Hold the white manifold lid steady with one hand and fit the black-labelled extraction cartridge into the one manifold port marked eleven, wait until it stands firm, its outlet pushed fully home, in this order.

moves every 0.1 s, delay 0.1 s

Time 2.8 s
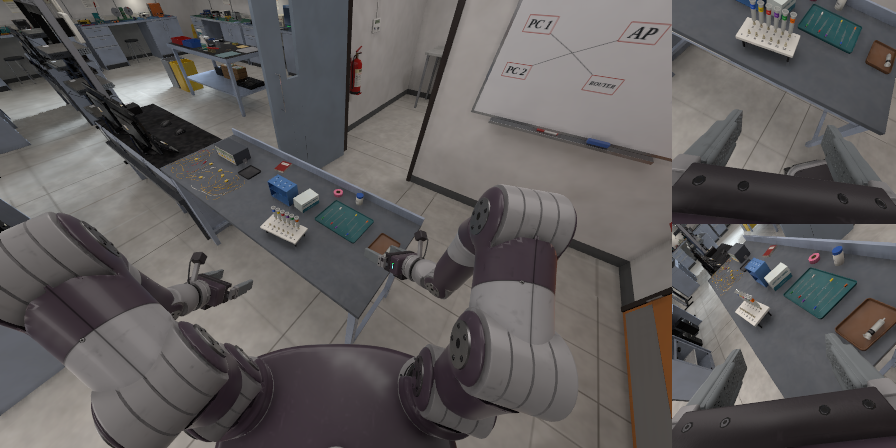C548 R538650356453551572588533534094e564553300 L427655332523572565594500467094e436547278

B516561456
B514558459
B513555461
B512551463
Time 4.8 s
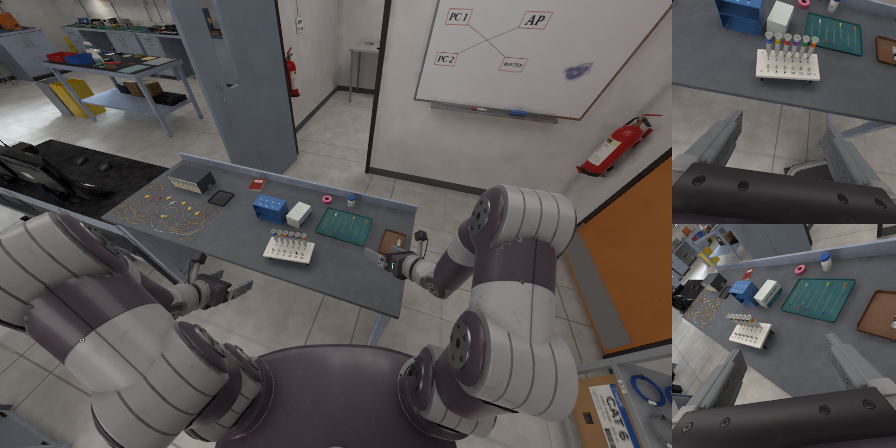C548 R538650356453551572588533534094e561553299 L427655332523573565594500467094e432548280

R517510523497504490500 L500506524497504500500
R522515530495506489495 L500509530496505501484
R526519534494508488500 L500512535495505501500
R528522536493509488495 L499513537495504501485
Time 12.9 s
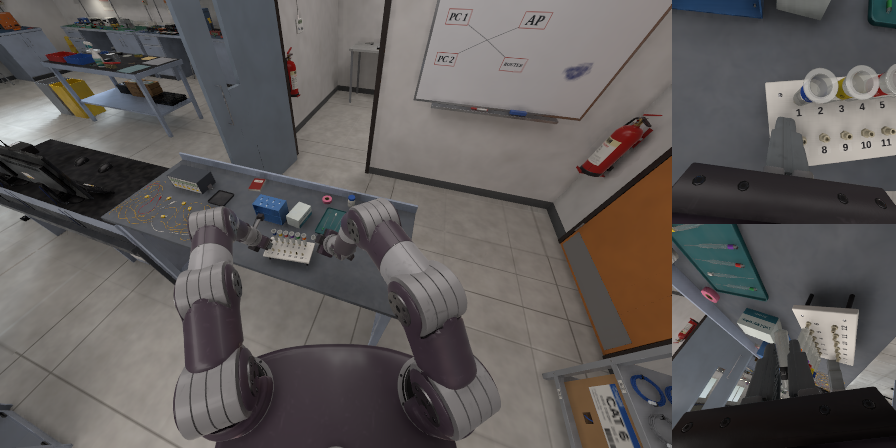C548 R483682391460565564460551424015e521583325 L429705399518591538590500456000e431598335

R472503495496506517500
R474505495495507517500
R477505495495507516500
R480506496495507516500
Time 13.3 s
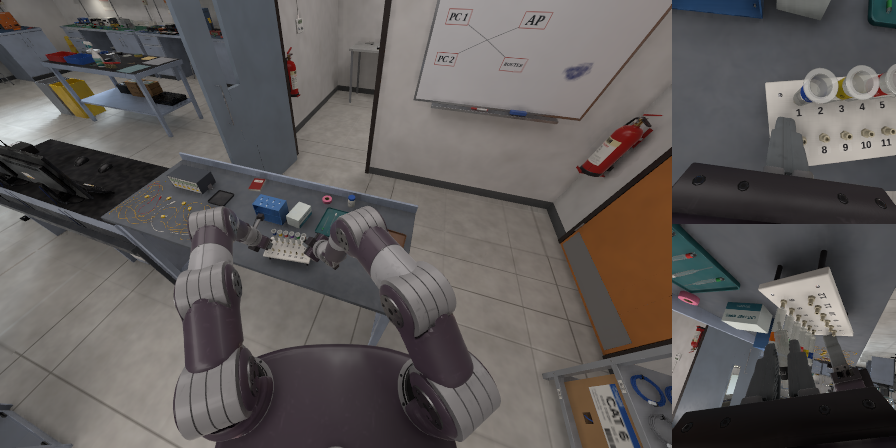C548 R471684389451558565441533426015e515588324 L429705399518591538590500456000e431598335

R482506497495507516500
R484507497495507516500
R487507498495506515500
R491506498496505512500
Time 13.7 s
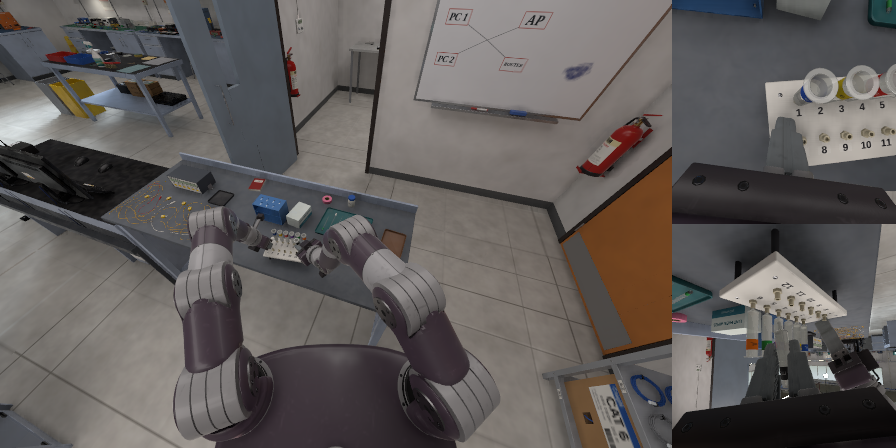C548 R463687388445551566428512431015e511595324 L429705399518591538590500456000e431598335

R492507499497503509500
R493510499498502506500
R495509499
R498506500500500501500
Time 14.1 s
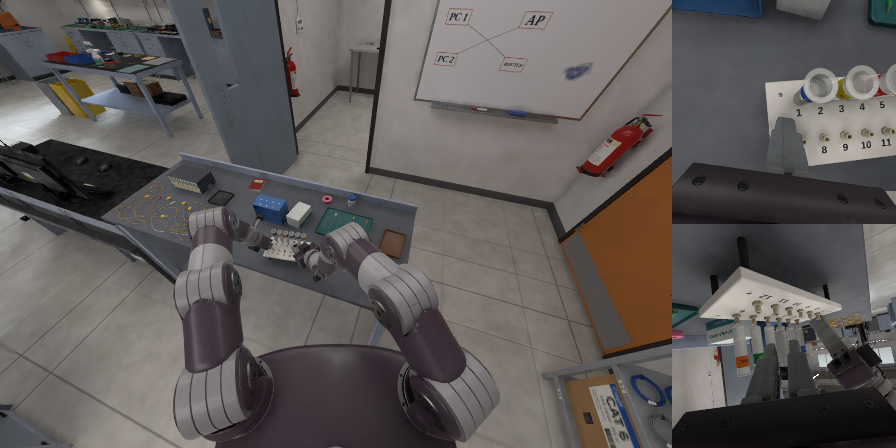C548 R460691388442547567425500434015e509601324 L429705399518591538590500456000e431598335

R500503500
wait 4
R501500500
hold
hold
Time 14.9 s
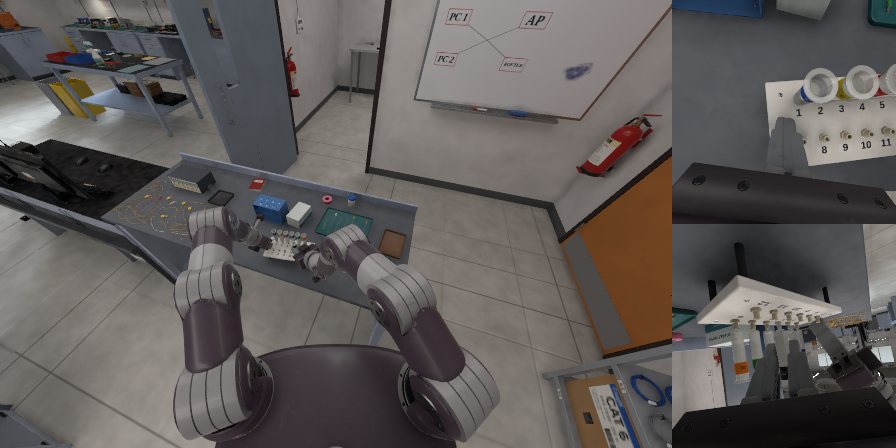C548 R459692388442547566425500434015e509603325 L429705399518591538590500456000e431599336

R500500500
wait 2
R500499501
R500499503
R500500504
R500500504
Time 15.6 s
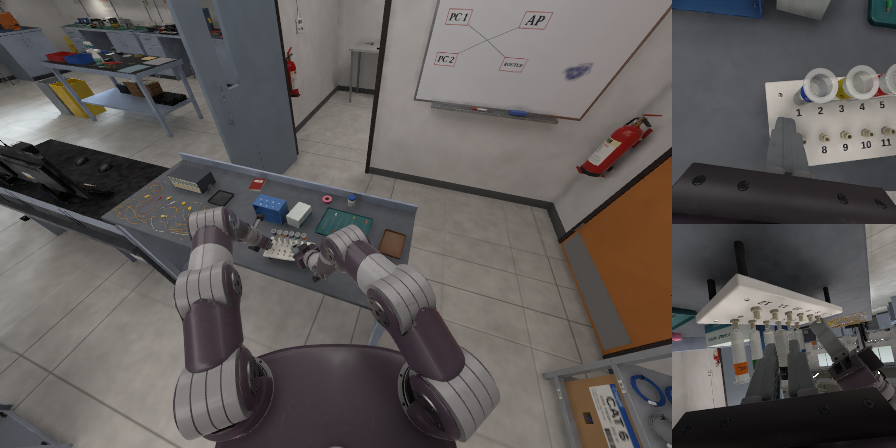C548 R459693389442547566425500434015e509604325 L429705399518591538590500456000e431599336

hold
R500499501
R500501501
R500503500
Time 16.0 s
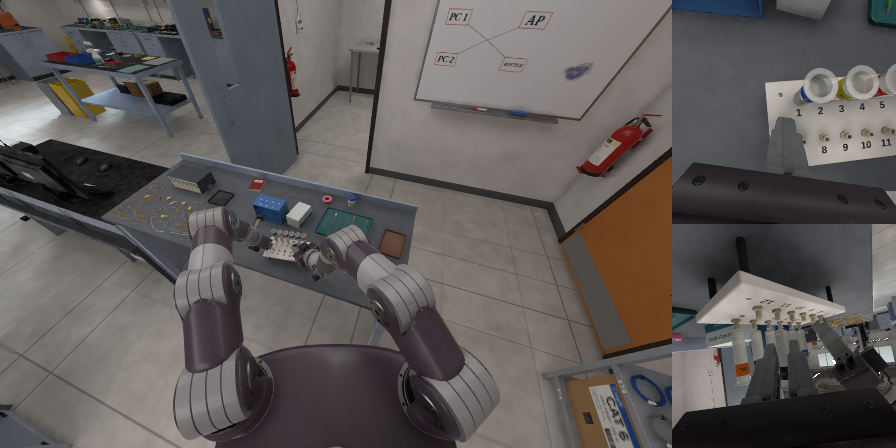C548 R459693390442547566425500434015e509604325 L429705399518591538590500456000e431599336

R500504500
R500505499
R500506499
R500507500
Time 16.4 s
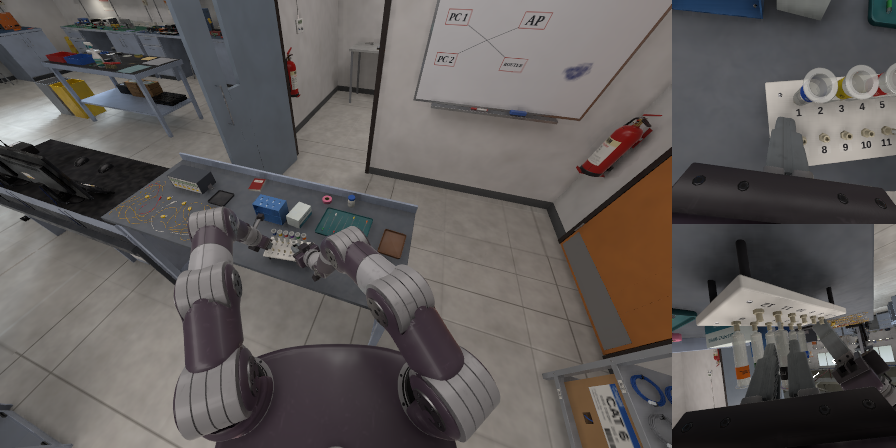C548 R459694390442546567425500434015e509606326 L429705399518591538590500456000e431599336

R500509500
R500510500
R500511500
R500512500
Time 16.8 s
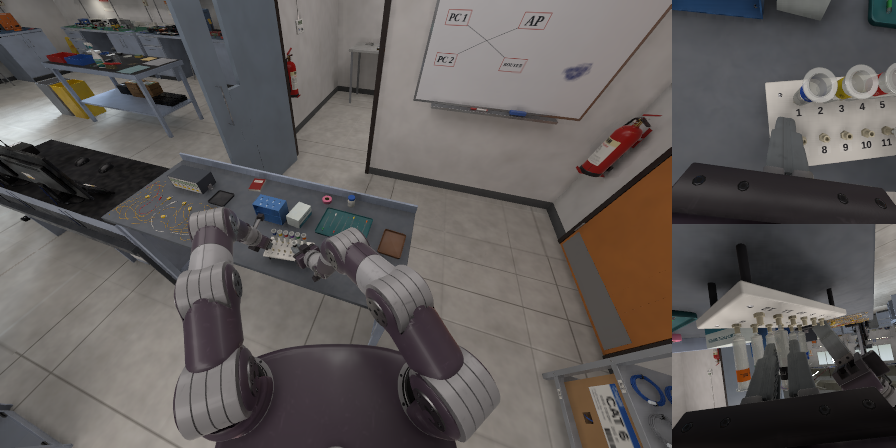C548 R459695391441545567425500434015e509607326 L429705400518591539590501456000e431599336

R500512499
R500500501500500500500 L500500501500500500500
R500501500499500499500
hold
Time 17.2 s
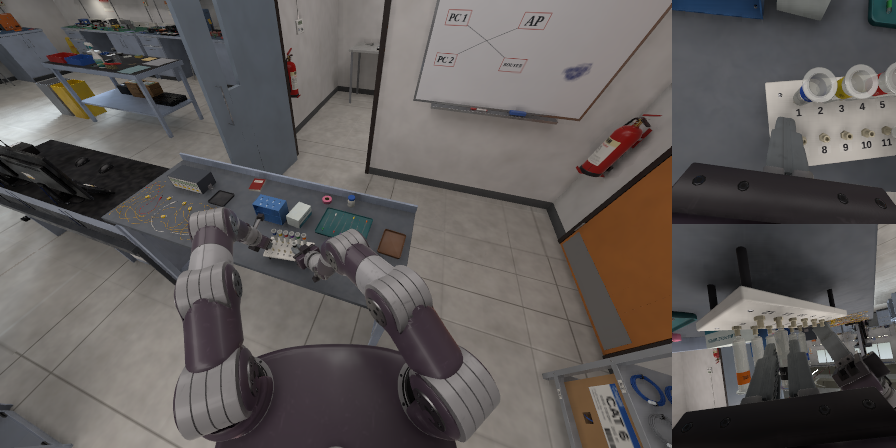C548 R459695391441544567425500434015e509608326 L429705400518591538590501456000e431599336

hold
hold
hold
R501501497498500499500 L501501498
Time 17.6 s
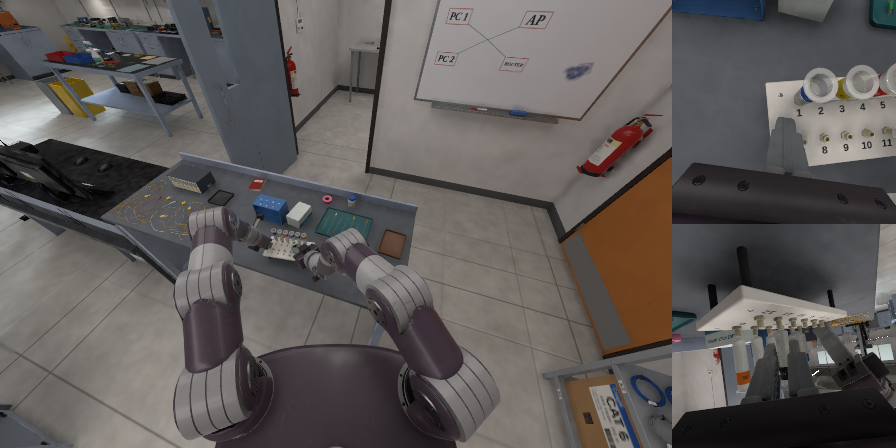C548 R459695390441545567425500434015e510607325 L429705399518590539590501456000e432598335

R501500497 L501502498
L501503498
hold
hold
hold
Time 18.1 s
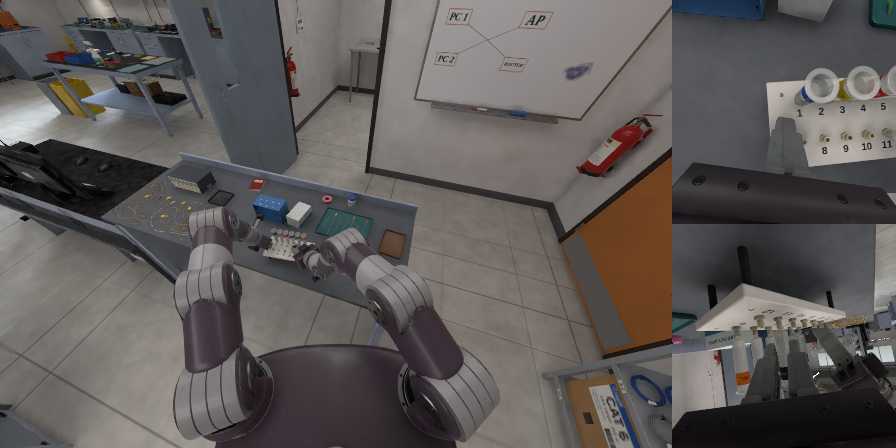C548 R459695390442546567425500434015e509607325 L429705399518590539590501456000e431599335

R502499499
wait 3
R502500499500500500518
hold
R501500499
R500499499
